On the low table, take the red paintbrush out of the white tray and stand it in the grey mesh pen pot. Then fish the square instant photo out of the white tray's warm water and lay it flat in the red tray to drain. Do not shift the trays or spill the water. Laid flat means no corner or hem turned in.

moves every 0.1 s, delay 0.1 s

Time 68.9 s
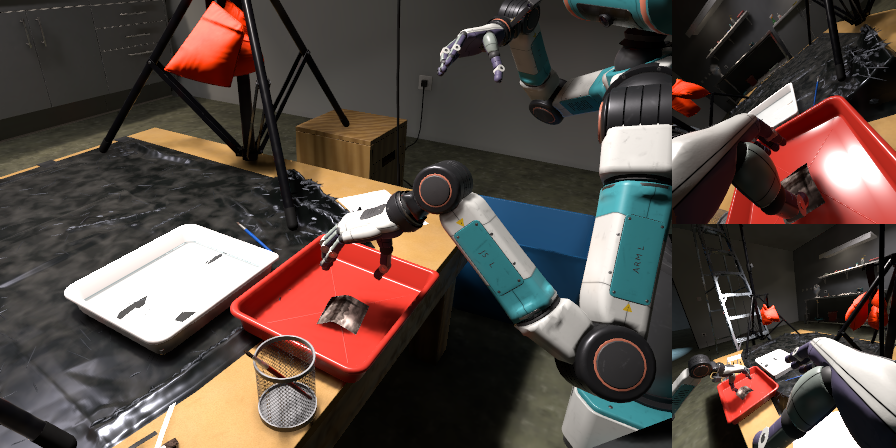C530 R574559511483564425403477502093t515490622i521603619m504605623r487605619l472601598e653593581 L510621425481598508593521469070t515495622i521410623m504410623r488410620l472409604e594627373

L495492499501500509500
L496494499501500506500
L497496500501500504500
L499498500
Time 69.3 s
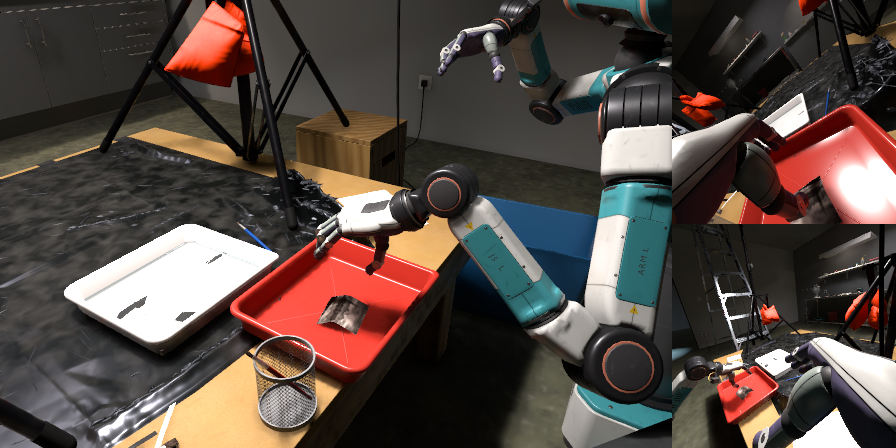C530 R574559511483564425403477502093t515490622i521603619m504605623r487605619l472601598e653594581 L507618425471595510590531469070t515495622i521410623m504410623r488410620l472409604e597629374

hold
hold
L503504499500501497500
L506509498499501493500
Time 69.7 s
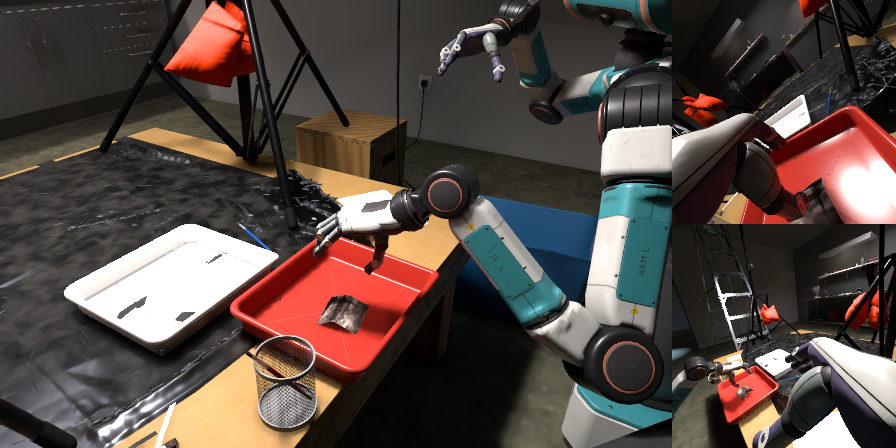C530 R574559511483564425403477502093t515490622i521603619m504605623r487605619l472601598e653594581 L508619425473596510590529469070t515495622i521410623m504410623r488410620l472409604e597629373

L508512498498501491500
L509514498498502490500e499498498
L509515498498502490500e499498498
L509514497498501490500e498497496
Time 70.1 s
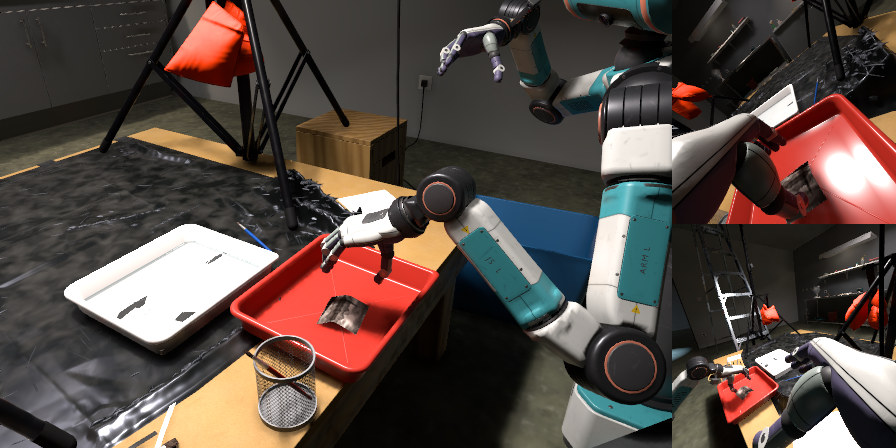C530 R575559511483564425403477502093t515490622i521603619m504605623r487605619l472601598e653593581 L512625424487599507593515466070t515495622i521410623m504410623r488410620l472409604e596627372

L509514497498501490500e497497496
L509514498498502490500
L508513498498502490500
L507512498499501492500
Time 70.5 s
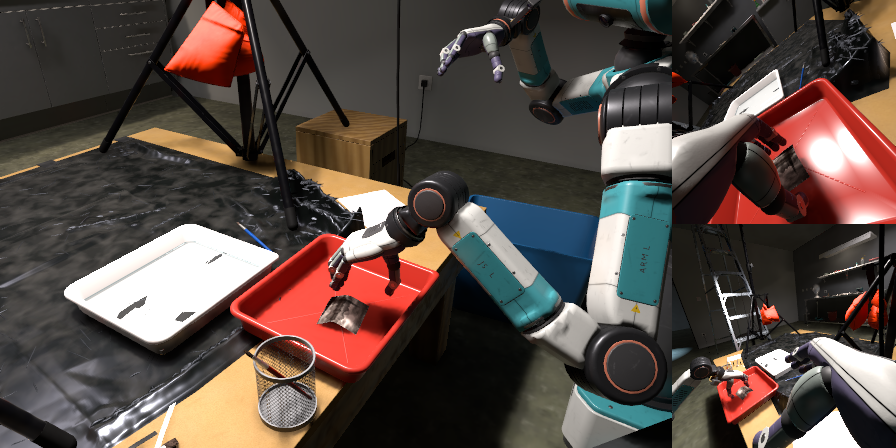C530 R574559511483564425403478502093t515490622i521603619m504605623r487605619l472601598e653594581 L517631423502600504593499463070t515495622i521410623m504410623r488410620l472409604e595626370

L505514499499501495500
L503516499
L501516499
L500516500
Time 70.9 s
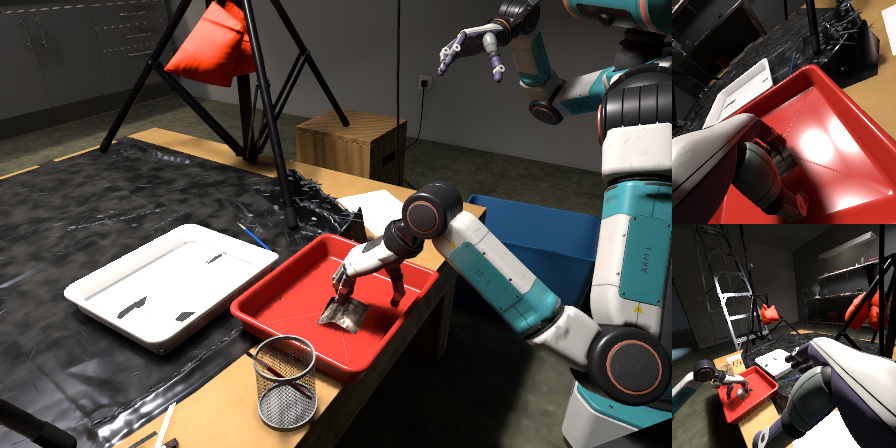C530 R574559511483564425403477502093t515490622i521603619m504605623r487605619l472601598e653594581 L518638422507600503593495462070t515495622i521410623m504410623r488410620l472409604e597627370

L500514500
L501513500
Lm499497501
L502510499m499498502
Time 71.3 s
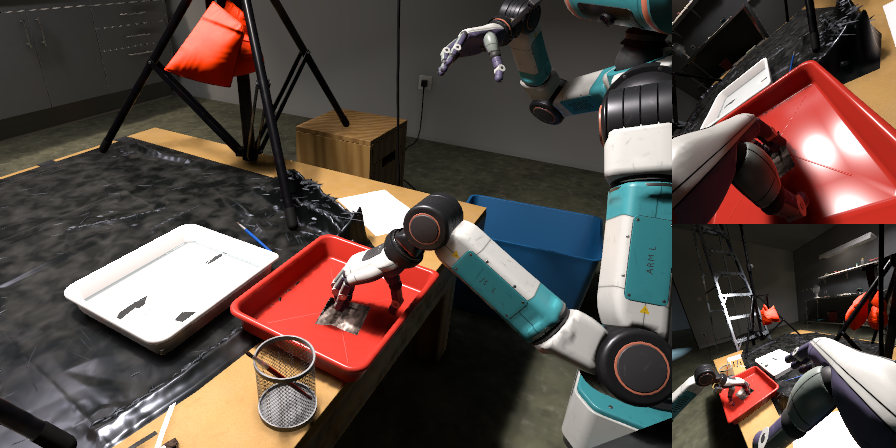C530 R575558511483564425403477502093t515490622i521603619m504605623r487605619l472601598e653594581 L517640422504600503593498463069t515495622i521410623m504412621r488410620l472409604e600627371

L502502499m499500502
L502493499m499501502
L499487495m499500502
L496484490m500499500
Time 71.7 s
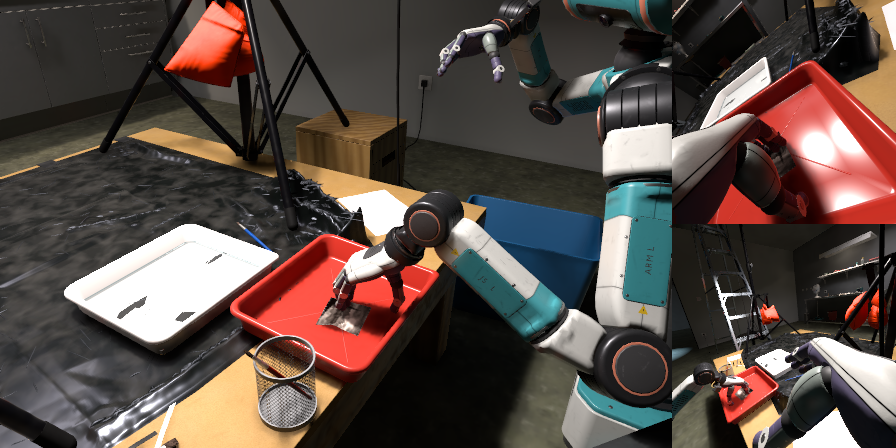C530 R574559511483564425403478502093t515490622i521603619m504605623r487605619l472601598e652594581 L518638421506600503593496463069t515495622i521410623m503412623r488410620l472409604e598626370

L495493488
L496504488
L498512492
L499515498m500499500
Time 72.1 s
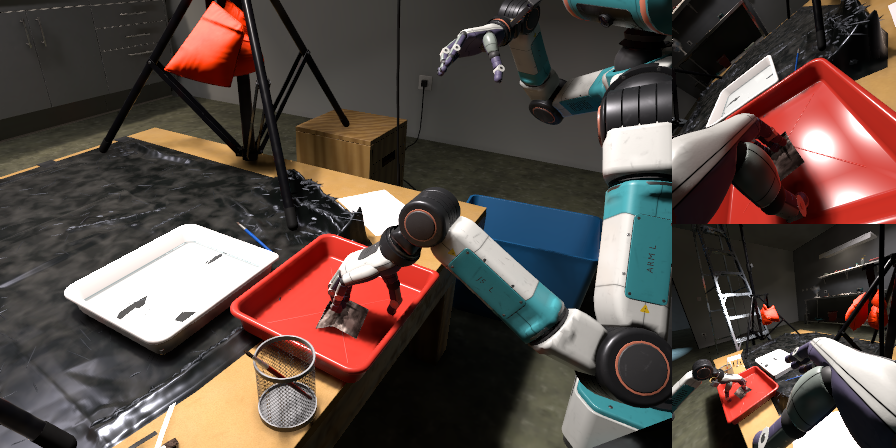C530 R574559511483564425403477502093t515490622i521603619m504605623r487605619l472601598e652594581 L516637417507600503593495463070t515495622i521410623m504411623r488410620l472409604e597625369

L500514500
L501512500
L502512500m501495501
L502510500
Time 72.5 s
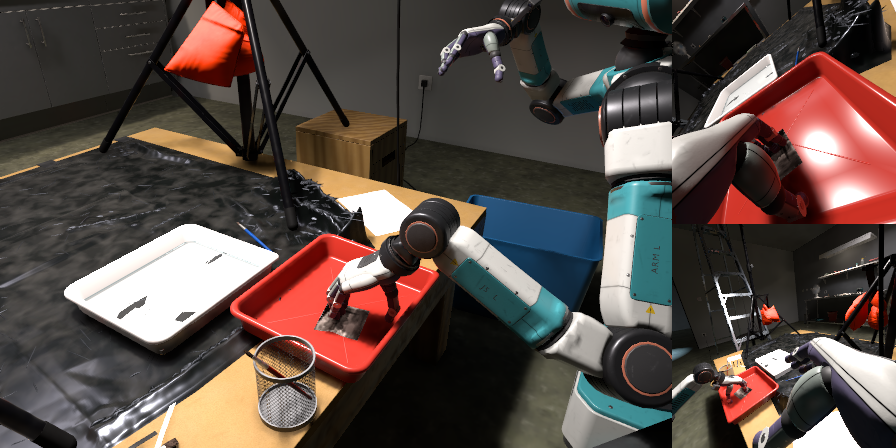C530 R575558511483564425403477502093t515490622i521603619m504605623r487605619l472601598e653593581 L515640417504600503593498463068t515495622i521411623m504413622r488410620l472409604e600626369

L502502499m501495501
L502493499m501495501
L499487496m501495501
L497484491m500499501
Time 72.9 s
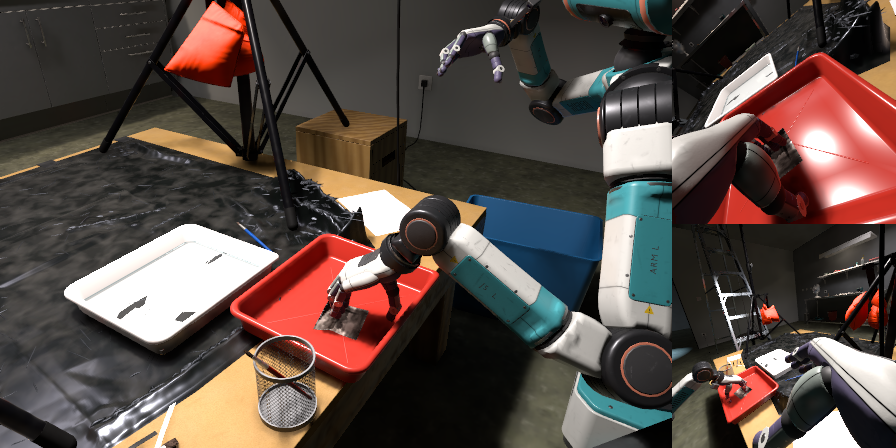C530 R574559511483564425403478502093t515490622i521603619m504605623r487605619l472601598e652594581 L516638416506600503593496463071t515495622i521410623m505408623r488410620l472409604e598625368

L496493488m499501500
L496504488
L497512492e506504503
L499515497m500501500
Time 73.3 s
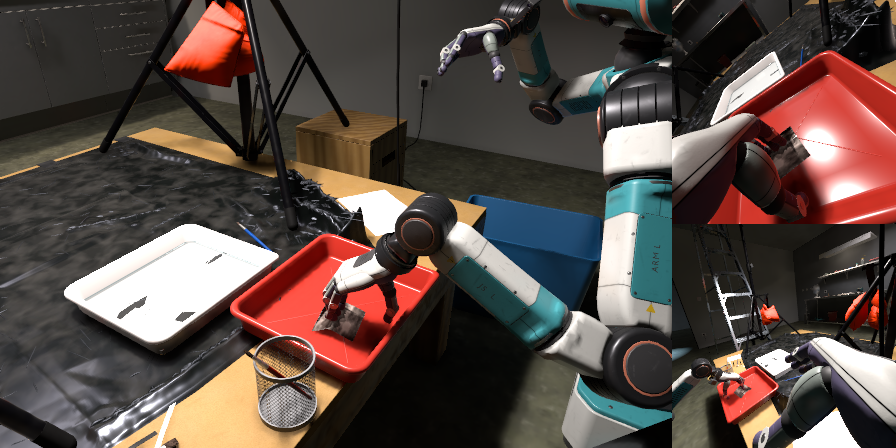C530 R574559511483564425403477502093t515490622i521603619m504605623r487605619l472601598e652594581 L514637412507600503593495463070t515495622i521410623m504409623r488410620l472409604e598624367

L500514500
L501512500
L502512500
Lm499498502
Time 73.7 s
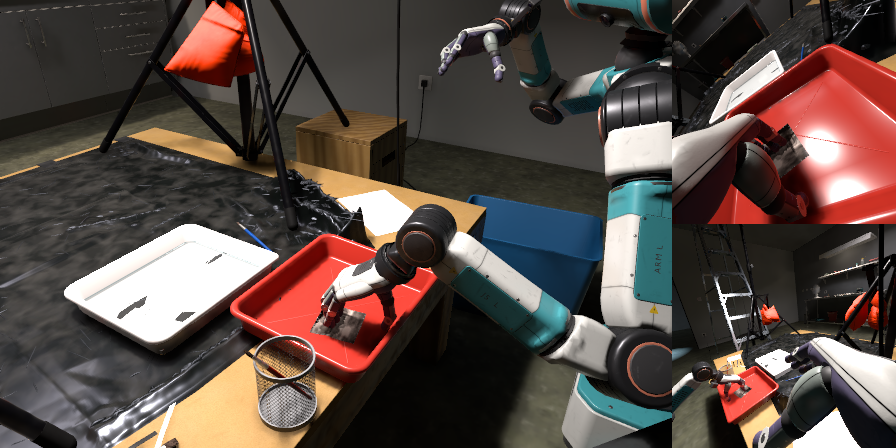C530 R575558511483564425403477502093t515490622i521603619m504605623r487605619l472601598e653593581 L513640412504600503593498463069t515495622i521411623m504412622r488410620l472409604e600626368

Lm499500502
L502511499m499501502
L502511499m499502502
Lm499502502
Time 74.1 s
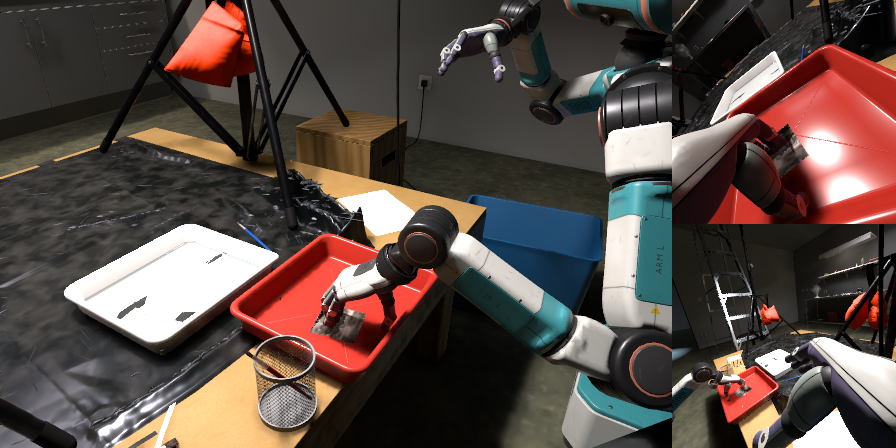C530 R575559511483564425403477502093t515490622i521603619m504605623r487605619l472601598e653594581 L513640412502600503593499462069t515495622i521411623m504412622r488410620l472409604e601626368

L502509499m499502502
L502502499
L502492499
L501480499m500499501
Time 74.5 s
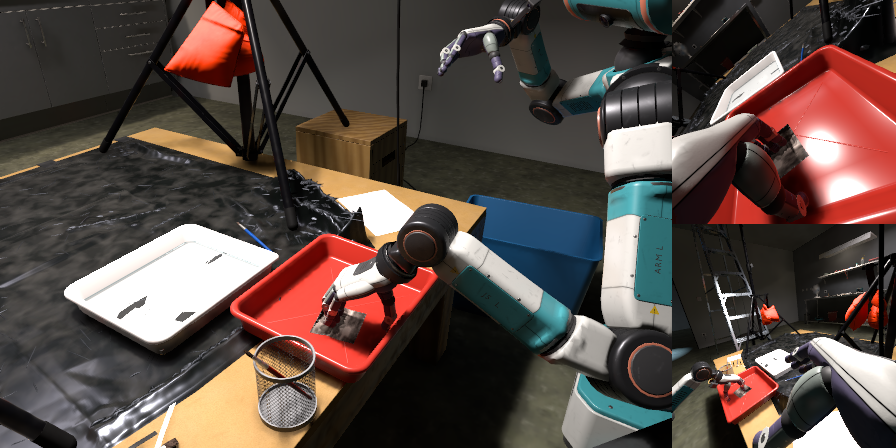C530 R574559511483564425403478502093t515490622i521603619m504605623r487605619l472601598e652594581 L514639411505600503593496462068t515495622i521411623m503413624r488410620l472409604e600625368

L500470501m501497500
L499472504501500503500m501497499
L498477508502500507500
L497481511502500511500
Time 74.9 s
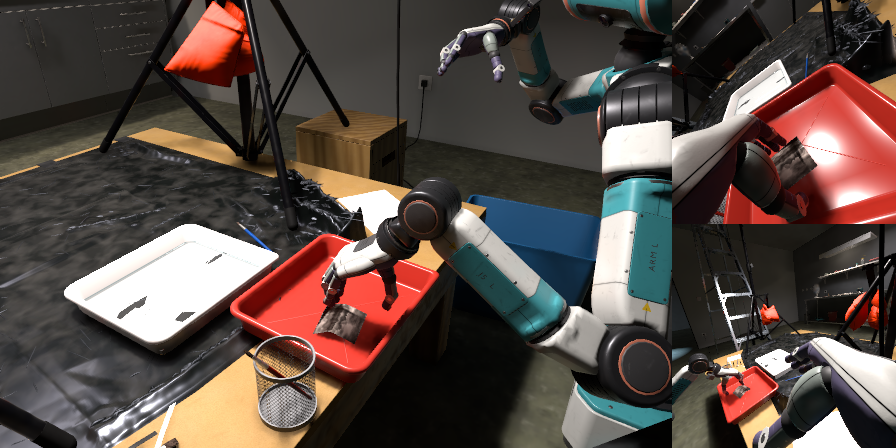C530 R574559511483564425403477502093t515490622i521603619m504605623r487605619l472601598e652594581 L513629413502600504593499463069t515495622i521411623m504410623r488410620l472409604e595623366

L496483513503499513500
L496486513503499513500
L497488512503500512500
L497489510502500511500
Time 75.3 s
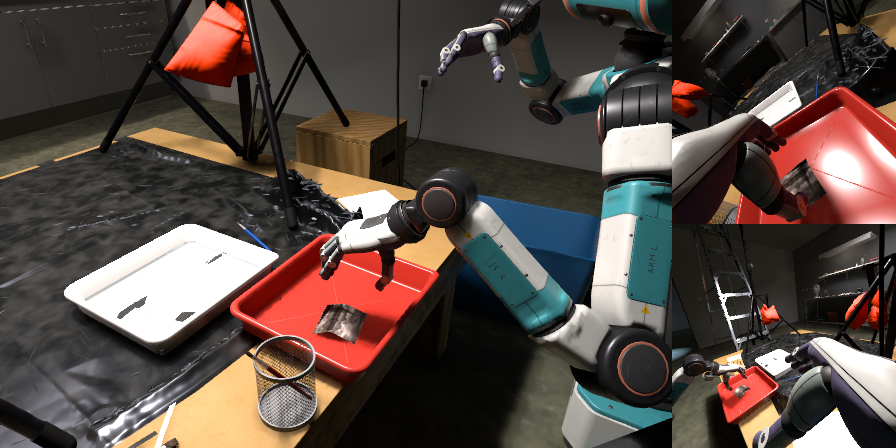C530 R574559511483564425403478502093t515490622i521603619m504605623r487605619l472601598e652594581 L511622418484598508591518464070t515495622i521411623m504410623r488410620l472409604e597626369

L497491508502500509500
L498494506502500506500
L499496504501500504500
hold
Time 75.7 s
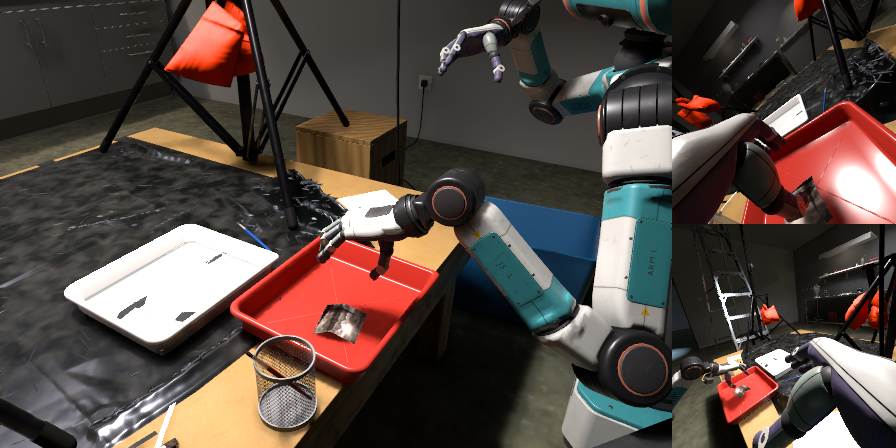C530 R574559511483564425403477502093t515490622i521603619m504605623r487605619l472601598e652594581 L509618422472595511588530465070t515495622i521411623m504410623r488410620l472409604e600629372

hold
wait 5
Lt499489500
Lt499481501
hold
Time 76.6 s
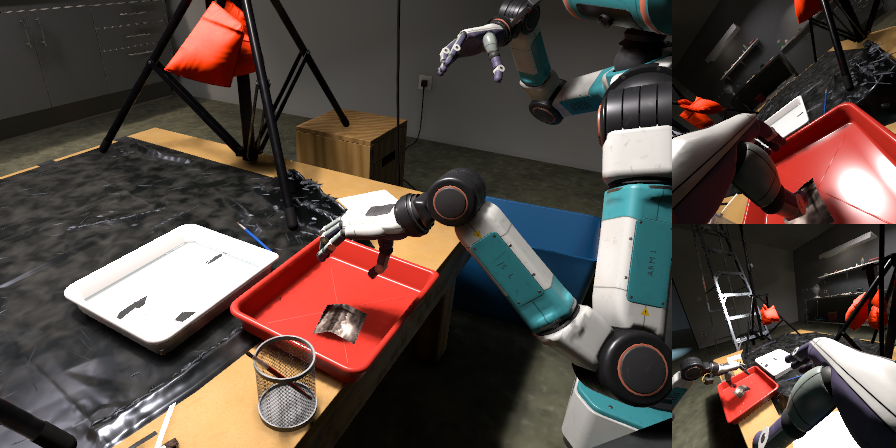C530 R574559511483564425403478502093t515490622i521603619m504605623r487605619l472601598e652594581 L509618422471595511588531465065t515490623i521411623m504410623r488410620l472409604e600629373

Lt500488500
hold
hold
Lt500498499
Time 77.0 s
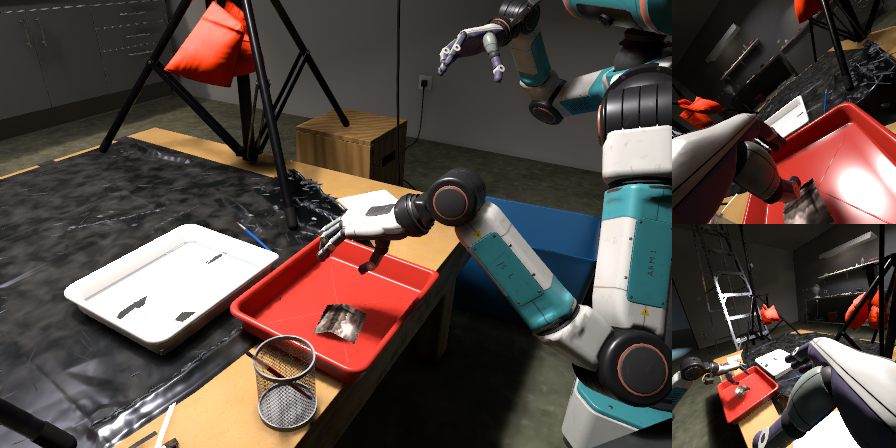C530 R574559511483564425403478502093t515490622i521603619m504605623r487605619l472601598e652594581 L509618422471595511588531465049t514475623i521411623m504410623r488410620l472409604e600629373

Lt501498499
Lt501498499
Lt501498499
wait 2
L501503496500500497500
L501506492499500493500
L502508488499500490500
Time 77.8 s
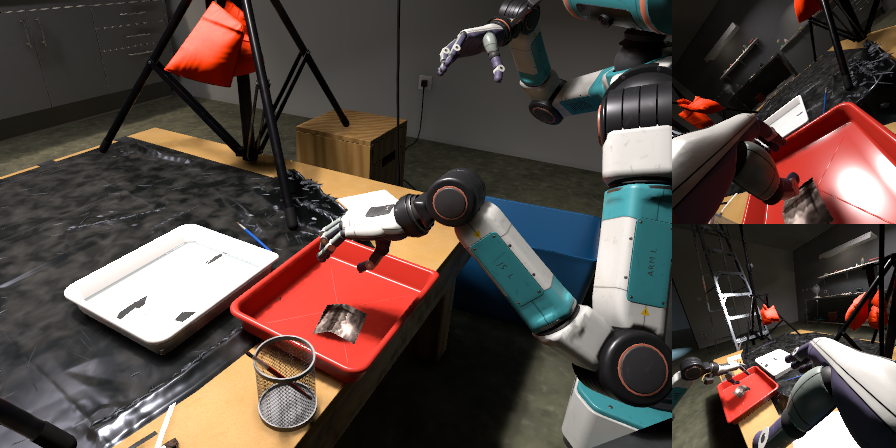C530 R574559511483564425403478502093t515490622i521603619m504605623r487605619l472601598e652594581 L510619421475596511589528464046t515471621i521411623m504410623r488410620l472409604e599628371

L502510486499500487500e491493493
L502511485498500486500
L502511485498500486500
L503512485498500486500
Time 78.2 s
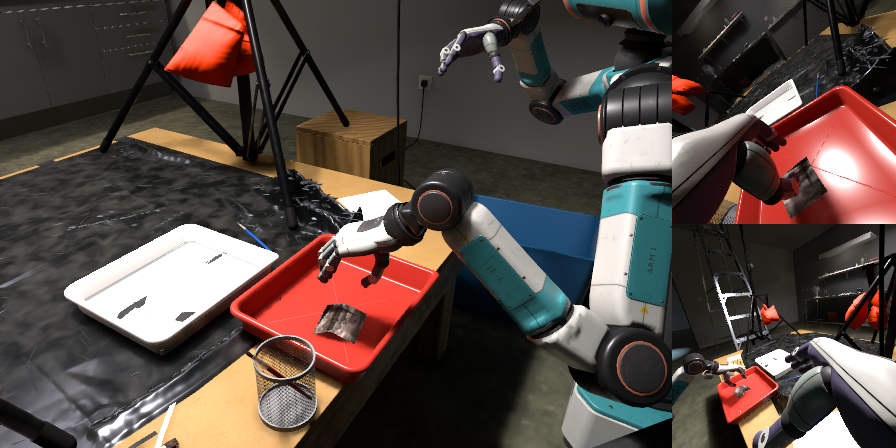C530 R574559511483564425403477502093t515490622i521603619m504605623r487605619l472601598e653594581 L511623416491599509593512464046t515471621i521411623m504410623r488410620l472409604e596625369

L503512485498500487500
L502510487498500488500
L501509490498500490500
L501510493499500493500
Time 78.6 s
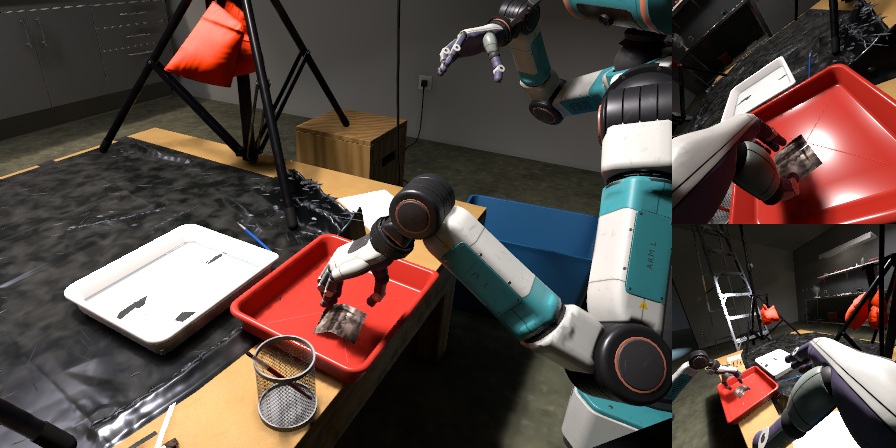C530 R574559511483564425403477502093t515490622i521603619m504605623r487605619l472601598e653594581 L512629409511599505593492464046t515471621i521411623m504410623r488410620l472409604e592621365

L501512495499500496500
L501514497
L500515499
L500516500
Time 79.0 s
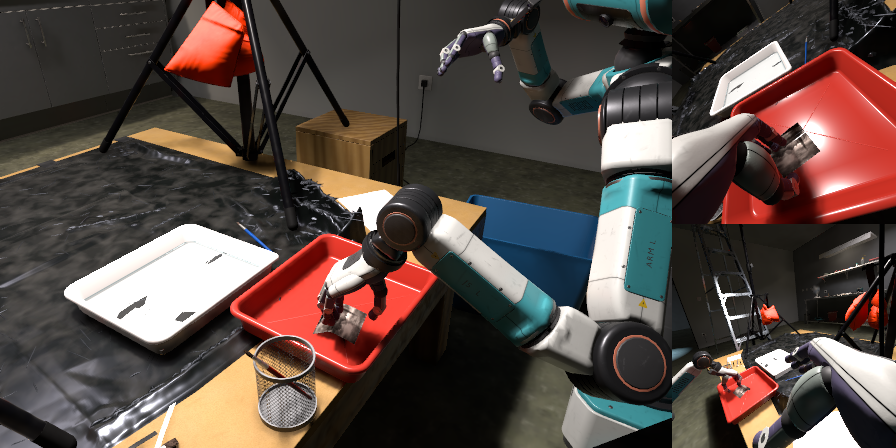C530 R574559511483564425403478502093t515490622i521603619m504605623r487605619l472601598e653594581 L513634407518598504592484464046t515471621i521411623m504410623r488410620l472409604e592620365

L500516500
L500514500
L501513500m499498500
L502513500m499495501
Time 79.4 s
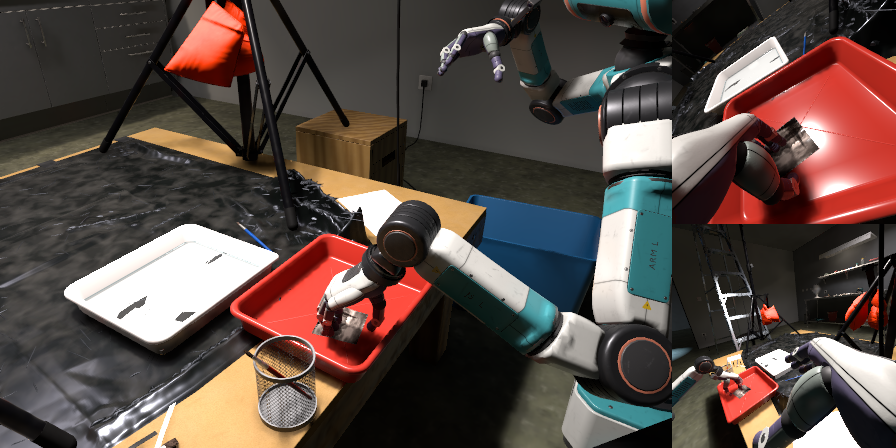C530 R575558511483564425403477502093t515490622i521603619m504605623r487605619l472601598e653593581 L512639407516599504592486464045t515471621i521411623m505413622r488410620l472409604e595622366

L503510499m498496501
L503502499m498497502
L503491499m497498502
L501481499m497499502
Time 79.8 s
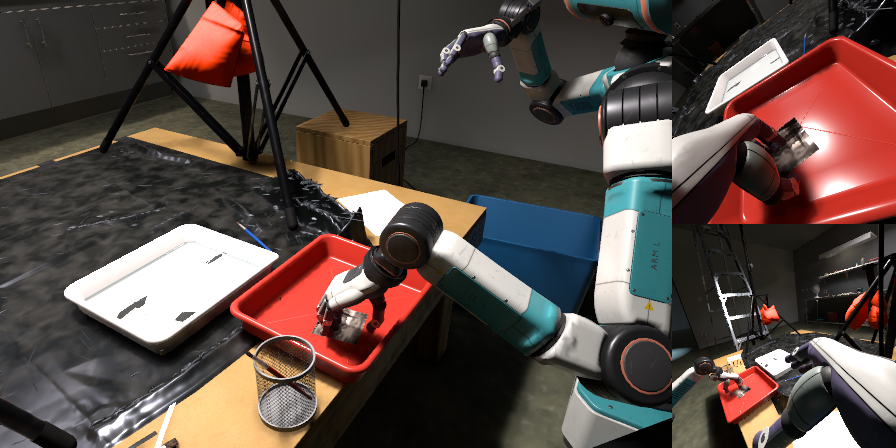C530 R574559511483564425403478502093t515490622i521603619m504605623r487605619l472601598e653594581 L513639407516599504592486464046t515471621i521410623m504412622r487410620l472409604e594622365

L500475500m500498501
L500479500m502498500
L500485500
L500492500m501500499
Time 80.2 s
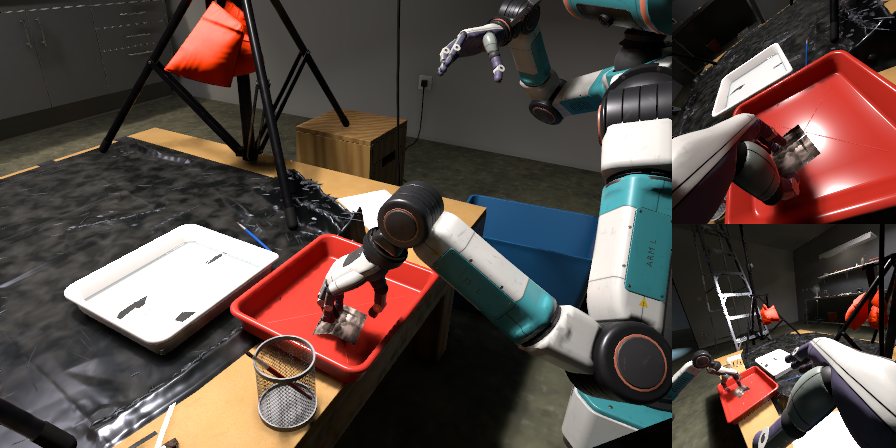C530 R574559511483564425403477502093t515490622i521603619m504605623r487605619l472601598e652594581 L513631407518598504592485464047t515472621i521410623m503410623r487410620l472409604e591619364

hold
hold
L504502509500499500500
L507505517500498500500e502508508
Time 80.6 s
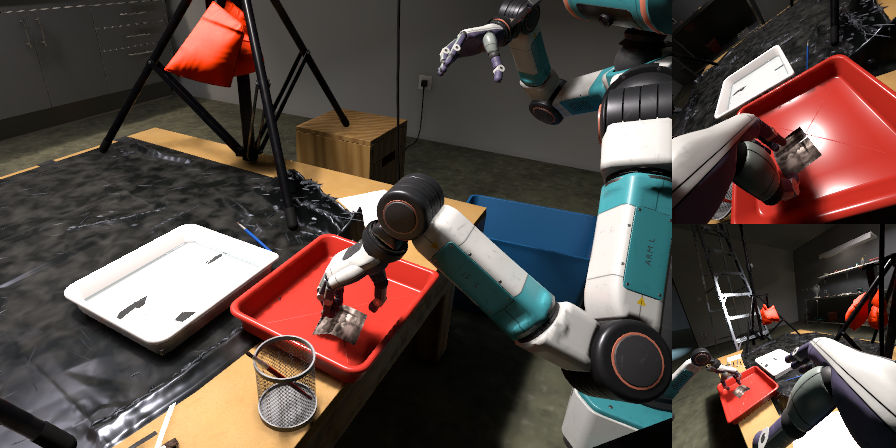C530 R574559511483564425403477502093t515490622i521603619m504605623r487605619l472601598e653594581 L513629407518598504592484464047t515472621i521410623m504410623r487410620l472409604e590619364

L508508518500498500500
L507510515501498500500
L504512509
L501515503
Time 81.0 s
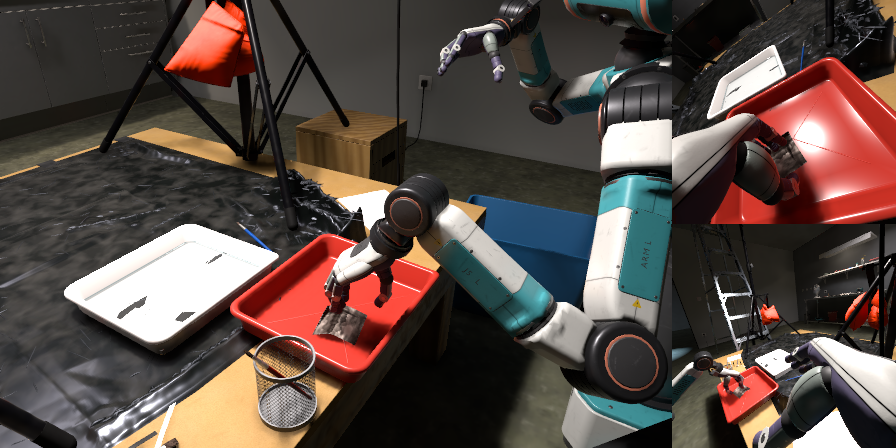C530 R574559511483564425403477502093t515490622i521603619m504605623r487605619l472601598e653593581 L516632414518598505593485467047t515472621i521410623m504410623r487410620l472409604e591621367

L501516500
L501516500
L500514500
L501513500m500499501
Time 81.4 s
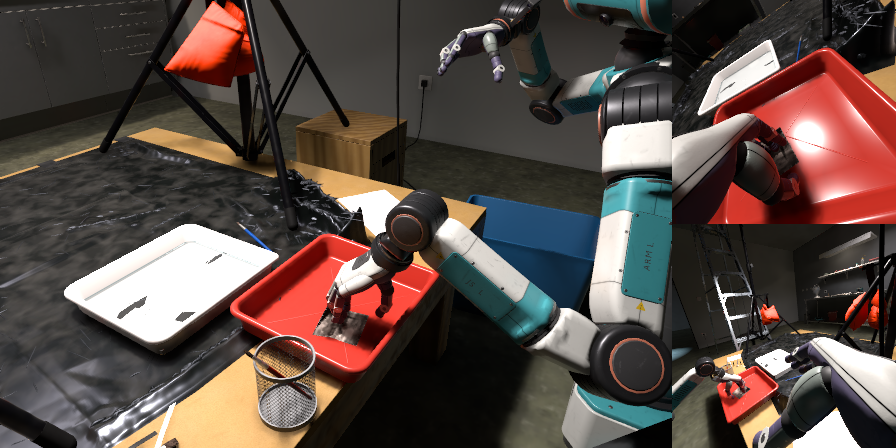C530 R575558511483564425403477502093t515490622i521603619m504605623r487605619l472601598e653593581 L516639415517598505593486467046t515472621i521410623m504412622r487410620l472409604e595624368

L502513500
L503511499m500499502
L503503499m500499502
L503493499
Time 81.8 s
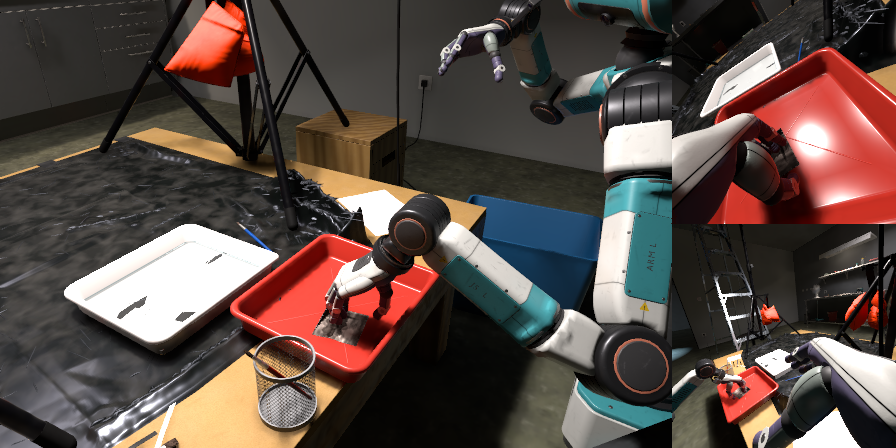C530 R575559511483564425403477502093t515490622i521603619m504605623r487605619l472601598e653594581 L516640415514599505594488467044t515472621i521410623m504414621r488411620l472409604e596624368

L501482499m499499502
L499475497m499497501
L496483487m500497500
L494494478
